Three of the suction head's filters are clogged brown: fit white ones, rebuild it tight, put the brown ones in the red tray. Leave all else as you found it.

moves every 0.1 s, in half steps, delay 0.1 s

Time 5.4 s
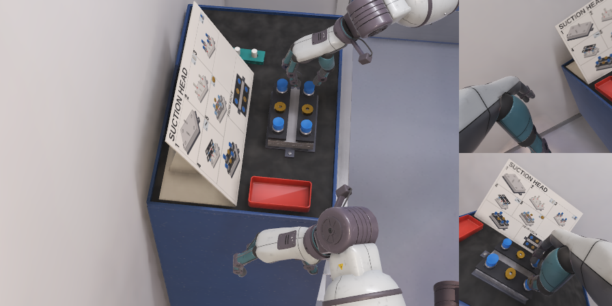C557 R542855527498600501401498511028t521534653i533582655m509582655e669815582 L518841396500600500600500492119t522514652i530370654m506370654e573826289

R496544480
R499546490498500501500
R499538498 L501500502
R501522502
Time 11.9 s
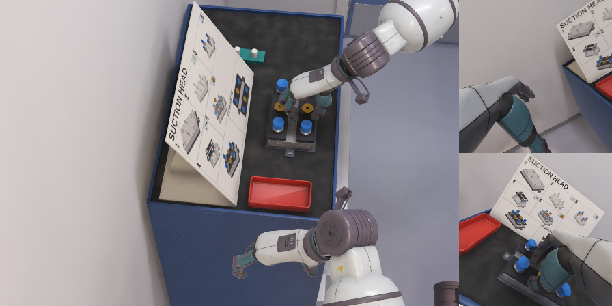C557 R540868514498600501401498511029t524532654i533581655m509583655e663808578 L518841395500600500600500493119t522514652i530370654m506370654e573826289

R506502575i500502500
Rt492509498
R495502504t498504499
Rt500501500
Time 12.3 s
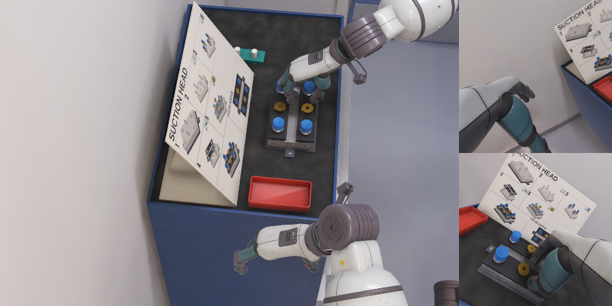C557 R541868525497600499401498511029t520534653i533583655m509583654e667817582 L518841397500600500600500492119t522514652i530370654m506370654e573826290

hold
hold
R503500503
R502498501
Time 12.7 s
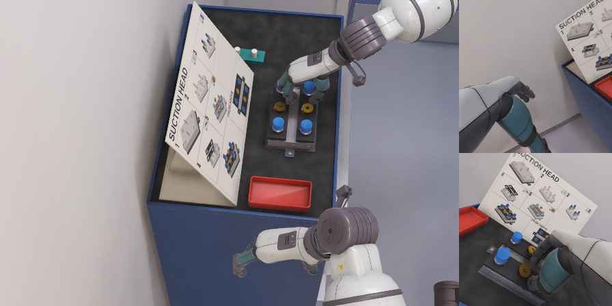C557 R541868524497600500401497511029t521533653i533583655m509583654e667817582 L518841396500600500600500492119t522514652i530370654m506370654e573826289

hold
hold
hold
hold
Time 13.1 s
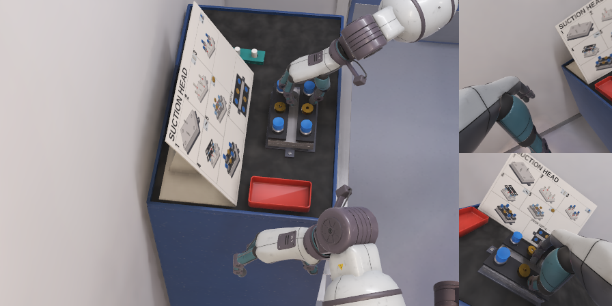C557 R541868524497600500401497511029t521533653i533583655m509583654e667817582 L518841396500600500600500492119t522514652i530370654m506370654e573826289

R529502498
R550502487
R537500449
R502498418
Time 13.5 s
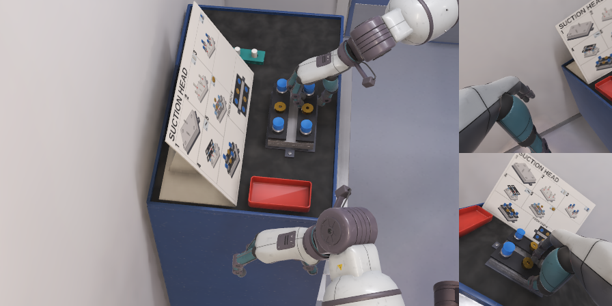C557 R547868521496600500401496512033t521533653i533592656m509583654e670822584 L518841397500600500600500492119t522514652i530370654m506370654e573826289

R470500428i500489498
R453500470i500489498
R469500541i500497500m500494499
R499502588i500501500m500499500
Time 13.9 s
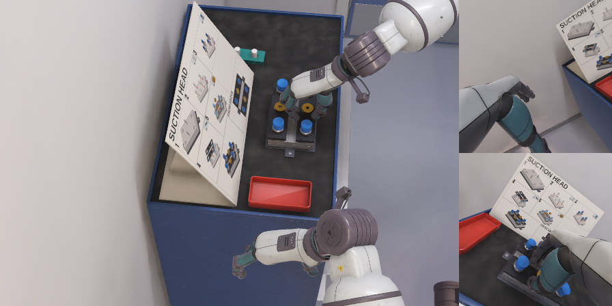C557 R540867514498600501401498511030t524532654i534581654m509583654e663808578 L518841394500600500600500493119t522514652i530370654m506370654e573826289

R535504573e546606541
R549504523t494508498e536588529
R531500451t499502499e506494498
R500496410e469408468
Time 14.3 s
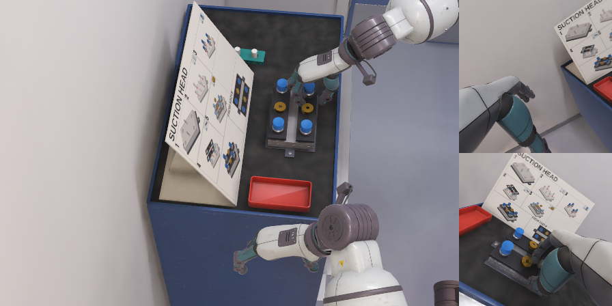C557 R547868522496600499401497512032t521534653i533591655m509583654e670823584 L518841398500600500600500492119t522514652i530370654m506370654e572827290

R470498421i501491499
R456500472i500490499
R470502545i500498500m500494499
R498504589m500499500
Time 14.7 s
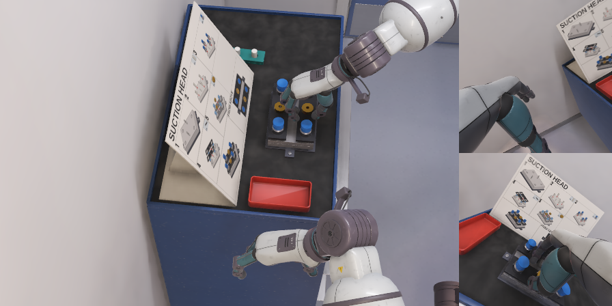C557 R540867515498600501401498511030t524532653i534581654m509583655e663809579 L518841395500600500600500493119t522514652i530370654m506370654e573826289

R532502572i500502500
R548502521t495507499i500501500
R533498450t499502500
R500496412t500501500
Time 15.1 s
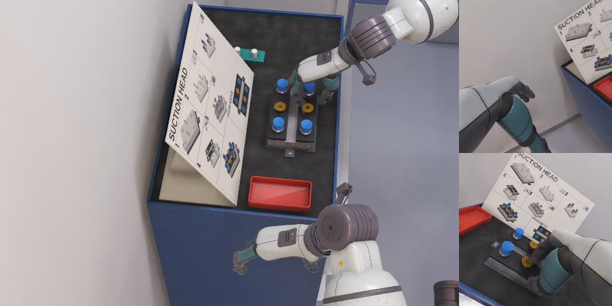C557 R547867522496600499401496512033t520533653i533591656m509583655e670822584 L518841397500600500600500492119t522514652i530370654m506370654e573826290

R468500424i500491499
R455504474i499491499
R470502545i500498499m500495498
R500502590i500501500
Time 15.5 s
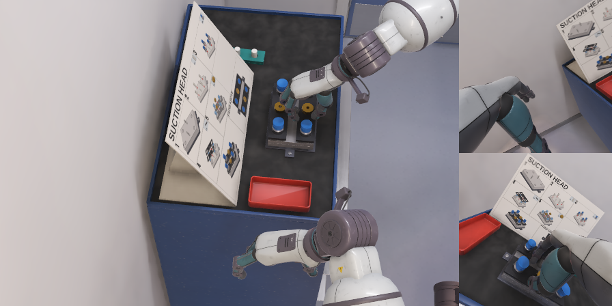C557 R540867515498600501401498511030t524531653i533581654m509583655e663809579 L518841395500600500600500493119t522514652i530370654m506370654e573826289

R534502571m500499500
R548504519t497507499m500501500
R531500451t500502500
R500496410
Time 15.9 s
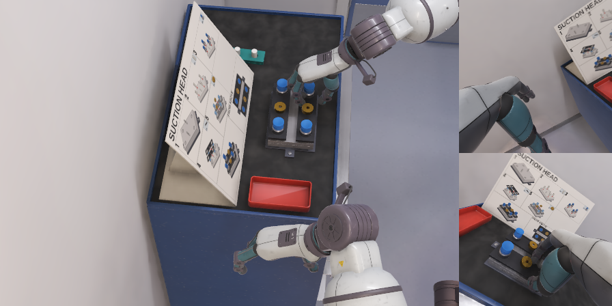C557 R547867522496600499401497512033t521533653i533591656m509583654e670822584 L518841397500600500600500492119t522514652i530370654m506370654e573826290

R470498423i500491498
R455502474i500492498
R470502547i500498500m500495500
R494504590m500498500
